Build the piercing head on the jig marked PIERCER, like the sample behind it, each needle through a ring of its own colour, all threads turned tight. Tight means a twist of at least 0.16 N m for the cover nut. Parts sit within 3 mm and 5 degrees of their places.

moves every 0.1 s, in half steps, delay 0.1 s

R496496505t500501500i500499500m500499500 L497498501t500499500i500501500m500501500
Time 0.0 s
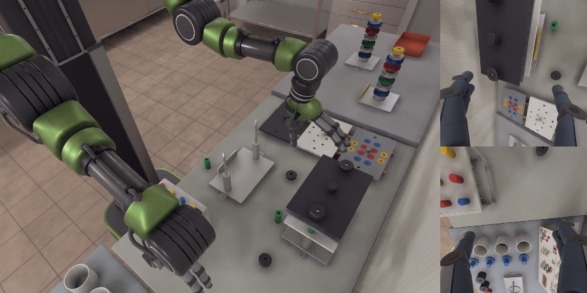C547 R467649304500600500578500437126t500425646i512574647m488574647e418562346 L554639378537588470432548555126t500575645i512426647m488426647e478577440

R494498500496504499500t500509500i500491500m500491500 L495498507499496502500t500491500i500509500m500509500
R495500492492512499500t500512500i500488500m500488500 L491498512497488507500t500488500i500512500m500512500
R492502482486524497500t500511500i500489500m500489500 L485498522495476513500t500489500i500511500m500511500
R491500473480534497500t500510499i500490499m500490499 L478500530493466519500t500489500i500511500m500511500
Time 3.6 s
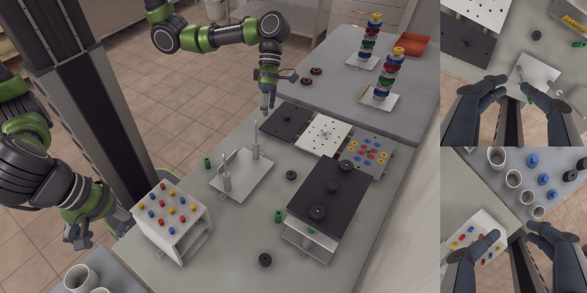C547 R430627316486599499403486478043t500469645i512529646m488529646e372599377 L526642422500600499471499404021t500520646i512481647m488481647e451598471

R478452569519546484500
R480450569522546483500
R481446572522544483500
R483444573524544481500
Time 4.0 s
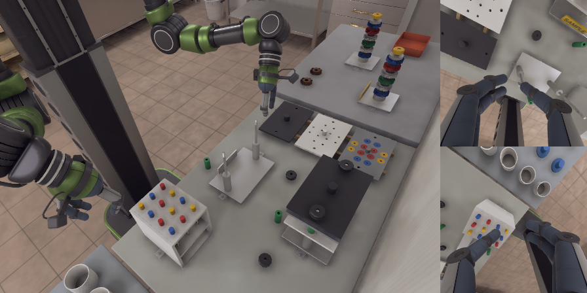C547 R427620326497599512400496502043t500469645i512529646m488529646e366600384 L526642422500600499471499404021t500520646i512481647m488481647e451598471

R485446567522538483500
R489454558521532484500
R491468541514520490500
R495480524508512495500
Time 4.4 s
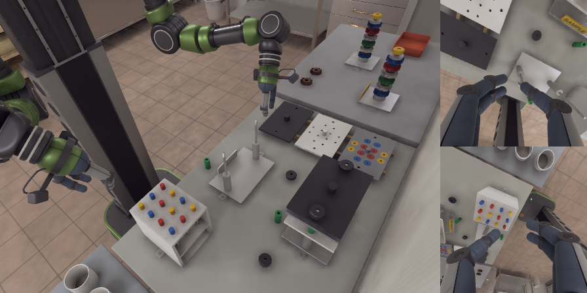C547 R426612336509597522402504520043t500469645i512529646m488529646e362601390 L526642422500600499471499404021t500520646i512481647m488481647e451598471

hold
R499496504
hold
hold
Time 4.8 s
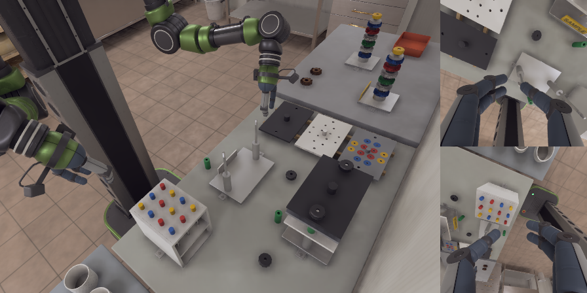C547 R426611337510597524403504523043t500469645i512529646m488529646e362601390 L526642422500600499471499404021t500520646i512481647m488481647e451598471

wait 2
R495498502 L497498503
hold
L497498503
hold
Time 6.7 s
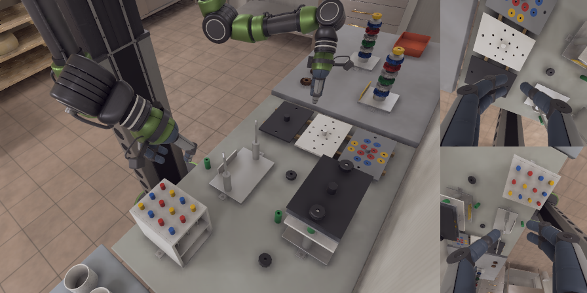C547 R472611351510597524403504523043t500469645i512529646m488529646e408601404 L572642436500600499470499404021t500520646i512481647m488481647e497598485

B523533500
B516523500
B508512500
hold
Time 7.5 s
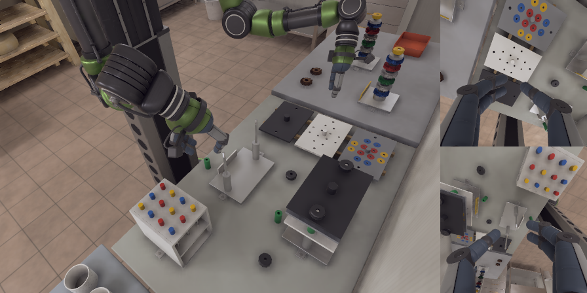C547 R483611354510597524403505523043t500469645i512529646m488529646e420601408 L583642439500600499470500405021t500520646i512481647m488481647e509598489

hold
hold
hold
hold
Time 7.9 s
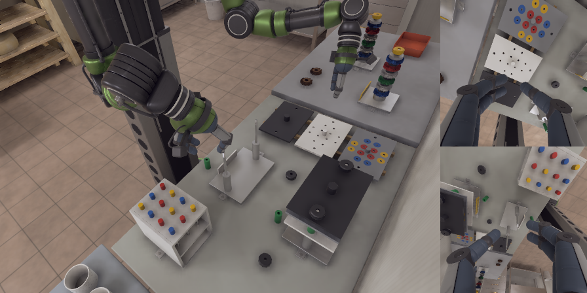C547 R484611355510597524403504523043t500469645i512529646m488529646e420601408 L584642440500600499470499404021t500520646i512481647m488481647e510598489

hold
hold
hold
hold
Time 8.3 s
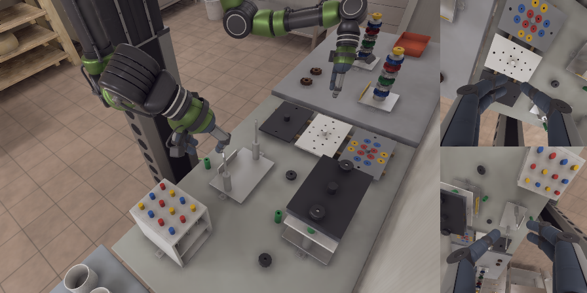C547 R484611355510597524403504523043t500469645i512529646m488529646e420601408 L584642440500600499470499404021t500520646i512481647m488481647e509598489

R499500502 L499500502
R497506501e501508498 L497506501e500508500
R497520501e501520498 L497518501e500520500
R497536501e501538498 L497536501e503536499
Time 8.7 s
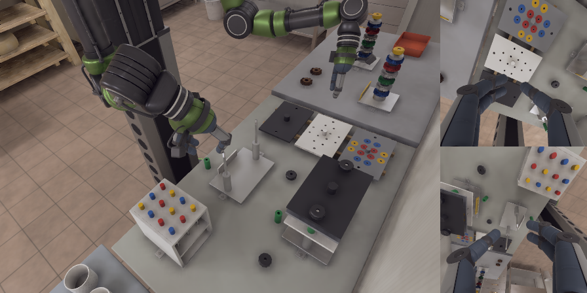C547 R484612355510597524403504523043t500469645i512529646m488529646e420601408 L584643440500600499470499404021t500520646i512481647m488481647e509598489

R497552501e500550500 L497552501e501548498
R497566501e496556505 L499566502e500556500
R497566501e499558504 L499566502e500558500
R497562501e499558502 L497562501e500558500
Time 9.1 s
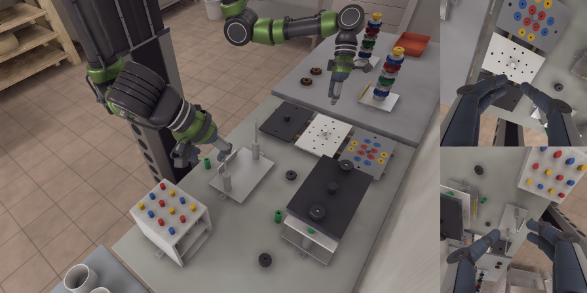C547 R484620355510597524403504523043t500469645i512529646m488529646e420608408 L584651440500600499470499405021t500520646i512481647m488481647e509605489

R497558501e500558500 L497558501e500558500
R497556501e501558498 L497556501e503558499
R499558502e500558500 L498558499e503558499
R499558502e501558498 L500556500e503558499
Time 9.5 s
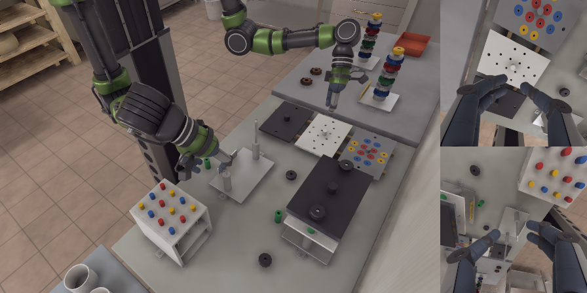C547 R484629355510597524403504523043t500469645i512529646m488529646e420617409 L584661440500600499470499404021t500520646i512481647m488481647e509614489

R499558502e501558498 L500556500e503558499
R497556501e501558498 L499554502e503558499
R497556501e501558498 L497556501e500558500
R497554501e501558498 L497554501e500558500
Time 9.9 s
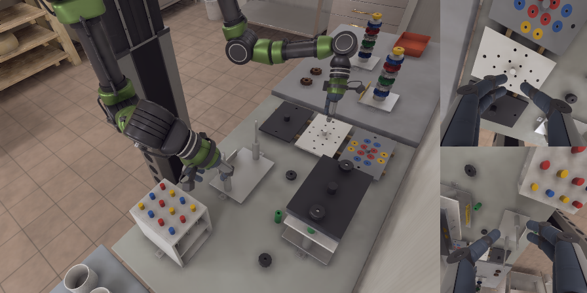C547 R484639355510597524403504523043t500469645i512529646m488529646e420626409 L584670440500600499470499404021t500520646i512481647m488481647e509623489

R497548501e504558495 L497548501e503558499
R497534501e505548491 L497534501e503548499
hold
hold
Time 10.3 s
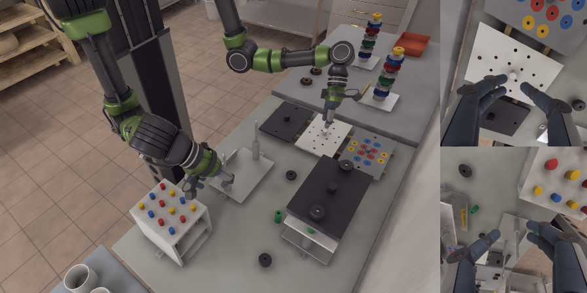C547 R484646355510597524403504523043t500469645i512529646m488529646e420636408 L584677440500600499470499404021t500520646i512481647m488481647e509633489

hold
L499500502
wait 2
L498510499
L496522499
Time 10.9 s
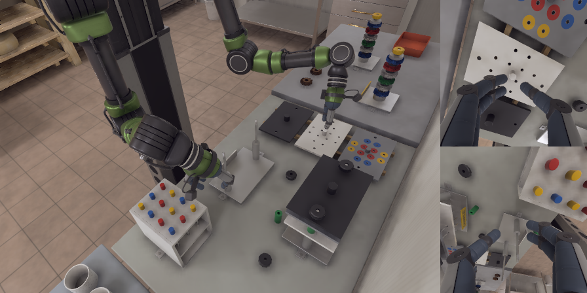C547 R484646355510597524403504523043t500469645i512529646m488529646e420636408 L584677440500600499470499404021t500520646i512481647m488481647e509633489

L496530499
L496530499502500501500
L496520499
hold
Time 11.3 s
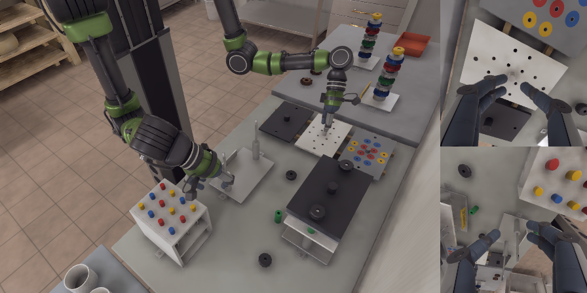C547 R484646355510597524403504523043t500469645i512529646m488529646e420636408 L584681439500600500470500404021t500520646i512481647m488481647e509634489

L498504499
hold
hold
hold
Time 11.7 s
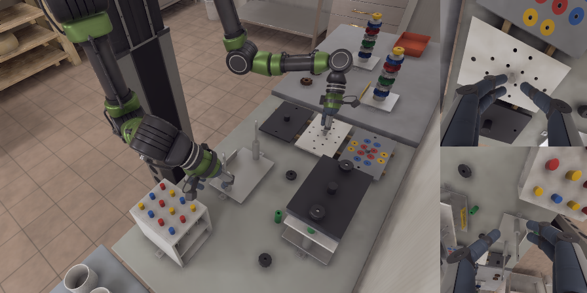C547 R484646355510597524403504523043t500469645i512529646m488529646e420636408 L583683439500600500470500405021t500520646i512481647m488481647e509634489

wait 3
L500498500
hold
hold
L500520500
L499538502
L499546502
L499542502
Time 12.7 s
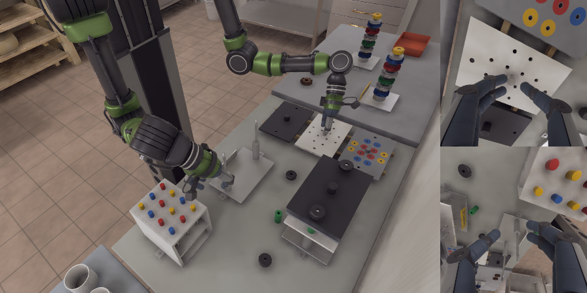C547 R484646355510597524403504523043t500469645i512529646m488529646e420636408 L584685439500600500470500404021t500520646i512481647m488481647e509633488

hold
L499514502
L499504502499500497500
hold
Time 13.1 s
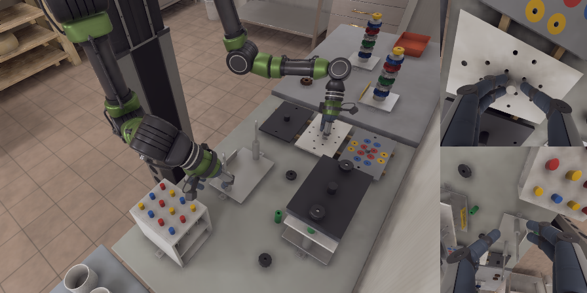C547 R484646355510597524403504523043t500469645i512529646m488529646e420636408 L584690439500600500470500404021t500520646i512481647m488481647e509633488

hold
hold
Lt500497499i500502499m500502499
L497498501t500491497i500507498m500507498
Lt500486494i500511496m500511496
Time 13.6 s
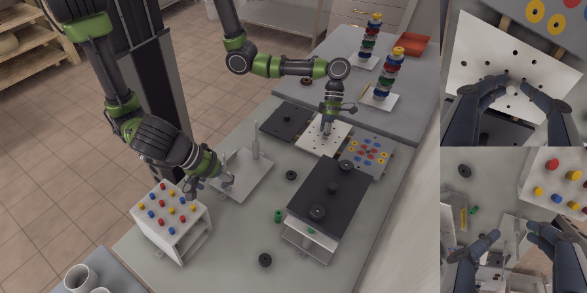C547 R484646355510597524403504523043t500469645i512529646m488529646e420636408 L584690439501600500470500404019t500518645i512482646m488482646e509634489

Lt500486494i500511496m500511496
Lt500490496i500509497m500509497
Li500507498
hold
L497492501i500507498m500509498
L499470502t500491496m500509497
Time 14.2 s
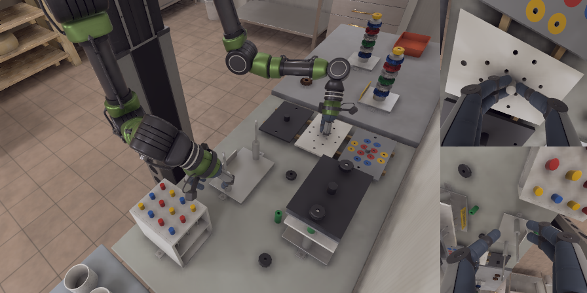C547 R484646355510597524403504523043t500469645i512529646m488529646e420636408 L584690439501600500470500404005t500511642i512489645m488488645e509634489

L497442501
L494404498
L487374495t500490497i500508497
L476356491
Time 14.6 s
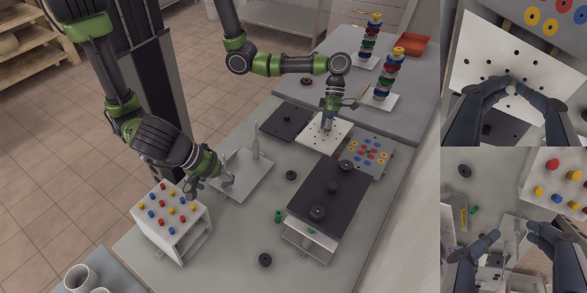C547 R484646355510597524403504523043t500469645i512529646m488529646e420636408 L584681439501600500470500404005t500510642i512489645m488488645e509634489

L461352485
L443358476502500501500i500510496m500510496
L427368468
L409384457
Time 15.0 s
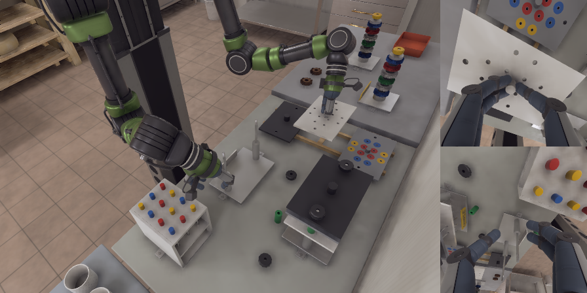C547 R484646355510597524403504523043t500469645i512529646m488529646e420636408 L579661437501600500470500404005t500510643i512489645m488488645e509633488

L395400450502500501500t500489495m500511496
L380420444502500501500
L373436441
L366452436502500501500
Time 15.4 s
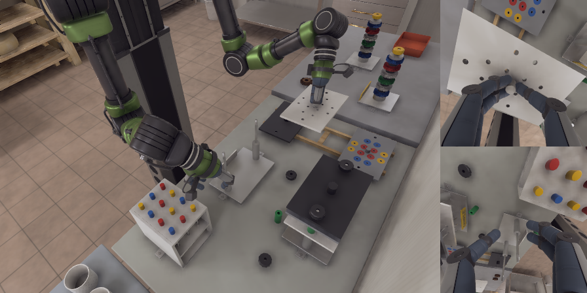C547 R484646355510597524403504523043t500469645i512529646m488529646e420636408 L562644429501600501470502405004t500510643i512489645m488488646e505634485

L362464435502500501500
L360470434503500499500
L360474434503500499500
L360476434
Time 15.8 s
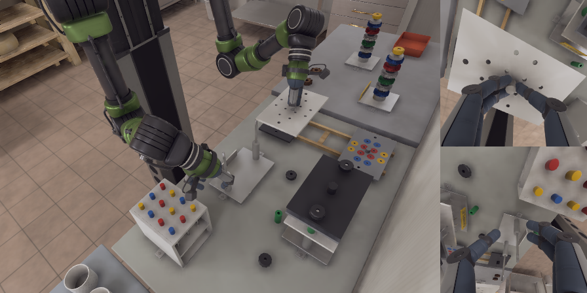C547 R484646355510597524403504523043t500469645i512529646m488529646e420636408 L543638420502600503470503405004t500510643i512489645m488488646e500635484

L360476434502502501500
L361476432502502501500
L364478436
L380492444502500501500
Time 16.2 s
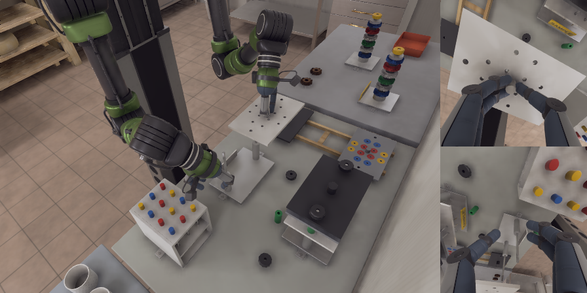C547 R484646355510597524403504523043t500469645i512529646m488529646e420636408 L519635408502600505470505405004t500510643i512489645m488488646e495635480

L404510455
L436534471
L466548487
L486542497
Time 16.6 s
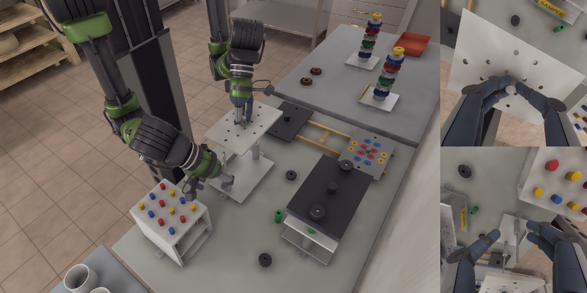C547 R484646354510597524403504523043t500469645i512529646m488529646e420636408 L504637401502600506470506405004t500510643i512489645m488488646e491635480

R501498503
hold
L499502502
hold
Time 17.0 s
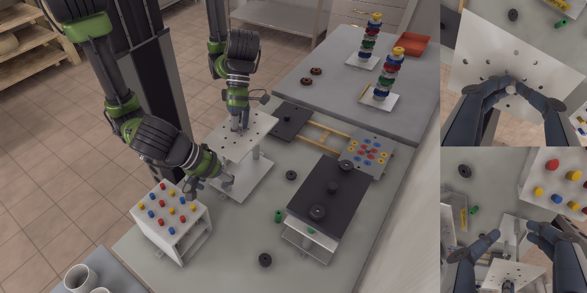C547 R484646355510597524403504523043t500469645i512529646m488529646e420636408 L504641401502600505470506405004t500510643i512489645m488488646e491635482

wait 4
L499498504
hold
hold
L499502502499498502500
L500504500497498503500
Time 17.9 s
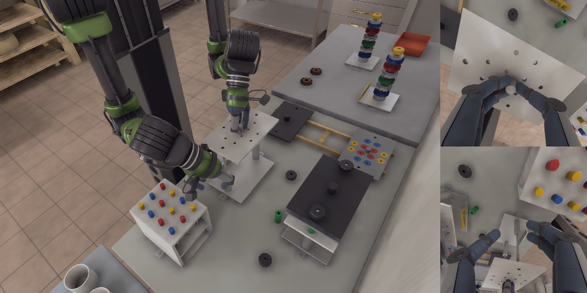C547 R484646354510597524403504523043t500469645i512529646m488529646e420636408 L503641401502600505470506405004t500510643i512489645m488488646e491635483

hold
L500502500497498503500
hold
hold
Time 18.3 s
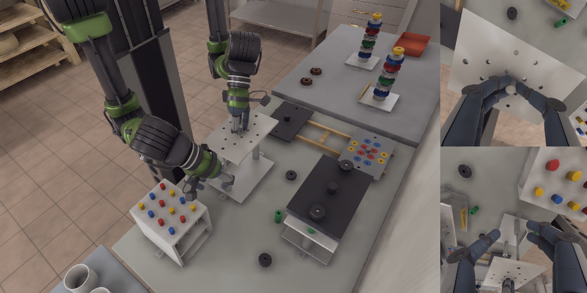C547 R484646354510597524403504523043t500469645i512529646m488529646e420636408 L503642400500600504471504404004t500510643i512489645m488488646e491635483

hold
L500498500
hold
L500500500i500509497
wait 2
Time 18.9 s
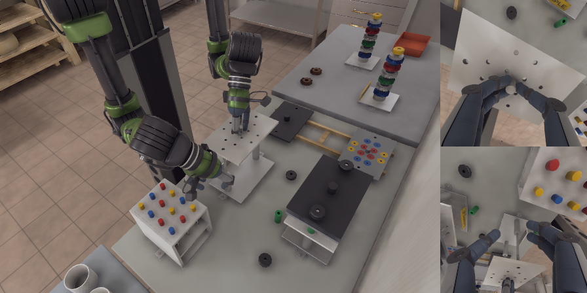C547 R484646354510597524403504523043t500469645i512529646m488529646e420636408 L504642400500600504471503404004t500510643i512489645m488488646e491635483

hold
hold
L501500503
L501502503
L501504503
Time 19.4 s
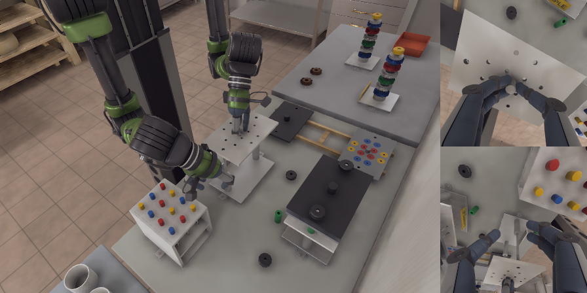C547 R484646354510597524403504523043t500469645i512529646m488529646e420636408 L504643400500600504471503404004t500510643i512489646m488488646e491635484

L499506504
L499508504
L499508504
L499506502
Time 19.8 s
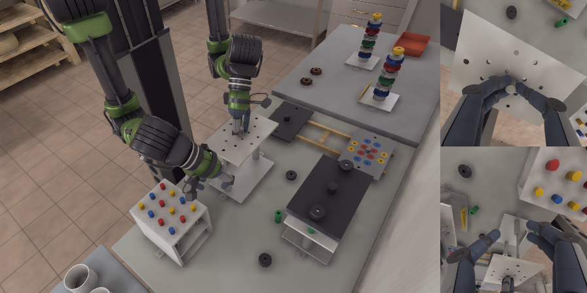C547 R484646354510597524403504523043t500469645i512529646m488529646e420636408 L504644400500600504471503404004t500510643i512489646m488488646e491636484

hold
hold
hold
hold
L497508503501500498500
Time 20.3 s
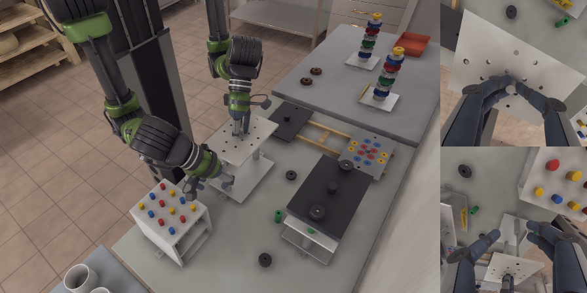C547 R484646354510597524403504523043t500469645i512529646m488529646e420636408 L504645400500600504471503404004t500510643i512489646m488488646e490636485

L497520503501500496500
L497530503
L497530501501500496500
L497522501
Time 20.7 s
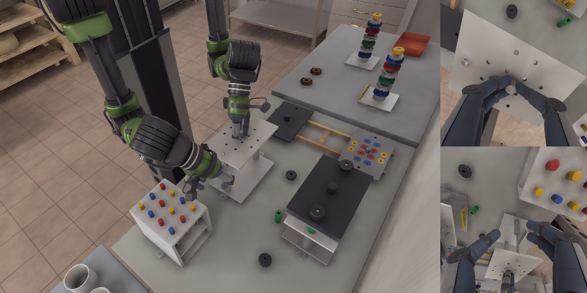C547 R484646354510597524403504523043t500469645i512529646m488529646e420636408 L504649400501600505471505404004t500510643i512489646m488488646e490636487

hold
hold
hold
hold
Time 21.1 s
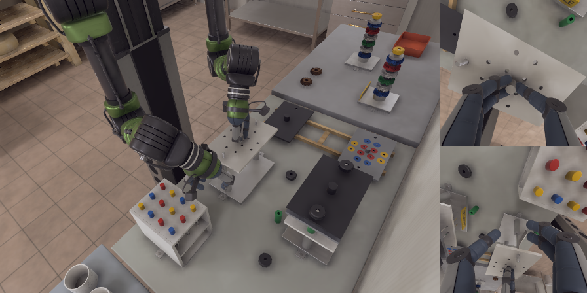C547 R484646354510597524403504523043t500469645i512529646m488529646e420636408 L504651400502600505471505404004t500510643i512489646m488488646e490636488

L499518502
L499540502
L501564503
L501578503500498500500
L499578502
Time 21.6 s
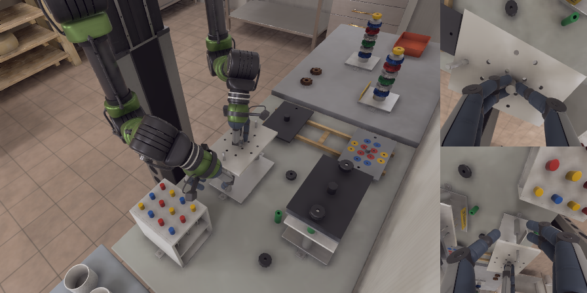C547 R484646354510597524403504523043t500469645i512529646m488529646e420636408 L504656400502600505471505404004t500510643i512489646m488488646e489636490

L499572504
L499554502
L499538502
L499522502
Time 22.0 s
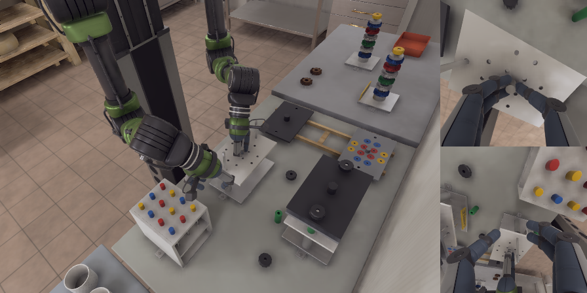C547 R484646354510597524403504523043t500469645i512529646m488529646e420636408 L504668400502600505472505404004t500510643i512489646m488488646e488637495

hold
hold
hold
hold
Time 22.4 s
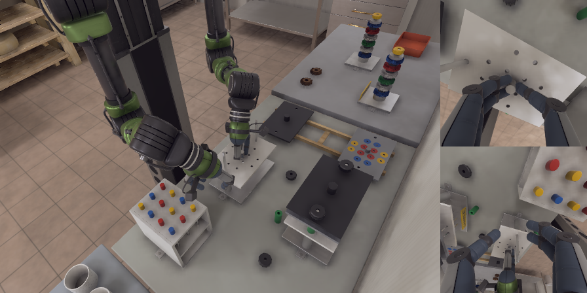C547 R484646354510597524403504523043t500469645i512529646m488529646e420636408 L504670400502600505472505404004t500510643i512489646m488488646e488637495

R518514505493496495500t500505500i500496500m500496500 L499500502t500495498i500505498m500506498
R539532504488490491500 Lt500501500i500501500m500501500
R568556507480482486500t500505500i500496500m500496500 Lt500502500i500498500m500499500
R591572509473476481500t500504500i500496500m500496500 Lt500503500i500497500m500497500
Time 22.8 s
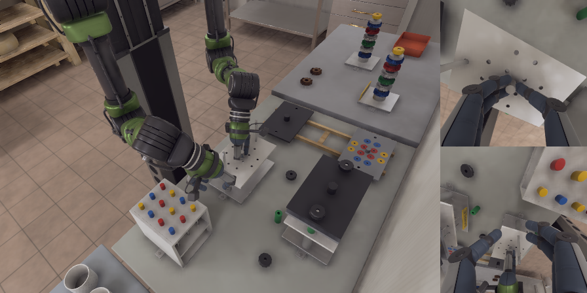C547 R486648355511597522402507521037t500473645i512527646m488527646e420636409 L504670400502600505472505404006t500511644i512488646m488488646e488637495

R603584509467474479500t500507498i500495499m500495499 L499496502t500502500i500497500m500497500
R610588508464472478500t500502500i500498500m500498500 L499488502m500497500
R612590508461472479500t500508498i500494499m500494499 L499468502
R614592509460472481500t500498501i500501501m500501501 L499444502t500502501i500498500
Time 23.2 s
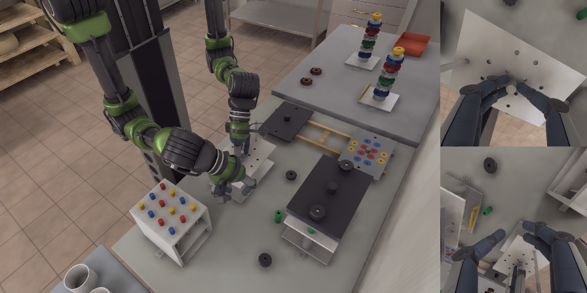C547 R501660355518598509402518506027t500478644i512522646m488522646e418637411 L504670400502600505472505404011t500514644i512485646m488485646e488637495

R614592509460472481500i500501501m500501501 L501412503t500504501i500498500m500498500
R610590510461472483500 L503388503t500507501i500495500m500495500
R593576508465476485500 L510388502500498500500t500515501i500487501m500487501
R574560507472482489500 L516406502499496502500i500487501
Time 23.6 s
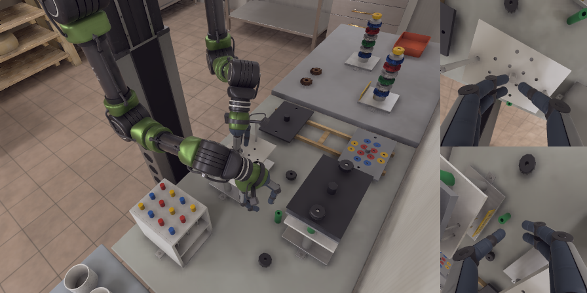C547 R521676355528595490405526484028t500477645i512522647m488522647e421636409 L504656400502600504472505404020t500519645i512482646m488481646e489636489

R545536504 L532438501499492504500t500510500m500491500
R525518503491494495500 L549466501498488506500t500504500
L578482504495480509500
L606490508493474512500
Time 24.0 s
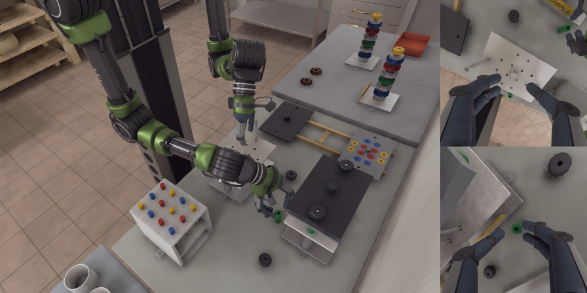C547 R529682356532593483407528476029t500477645i512522647m488522647e422636409 L508647400500600504475504403042t500530645i512471647m488471647e491636485

R499500502498500499500 L630494519492468516500
L641496528493466519500
R499498502 L642498543492464521500
L638500554494462521500
